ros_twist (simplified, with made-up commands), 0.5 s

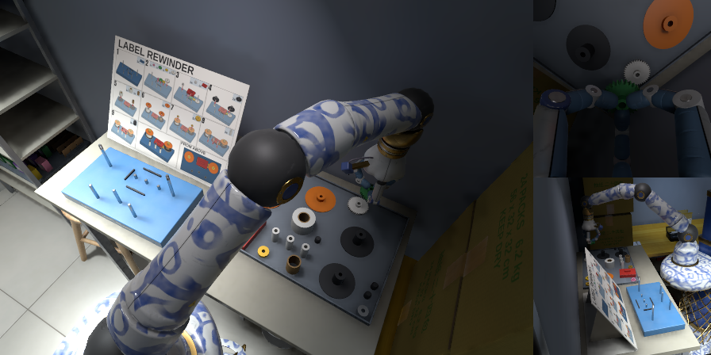R 470 -405 127, 0 -1 -100, 99 -13 1, 10, tips 0 -14 132, 12 7 132, -10 6 132. Camera -12 -192 756, 61 5 -79, 12 -99 4

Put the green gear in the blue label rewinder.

twist: {linear: {x: 0.005, y: 0.229, z: 0.057}, angular: {x: 0.00, y: 0.00, z: 0.34}}
gripper: {position: 0.000}
thumb: {thumb_x: 0.000, thumb_y: 0.000, thumb_z: 0.000}
index: {index_x: -0.001, index_y: -0.001, index_z: -0.002}
middle: {middle_x: 0.002, middle_y: -0.001, middle_z: -0.002}
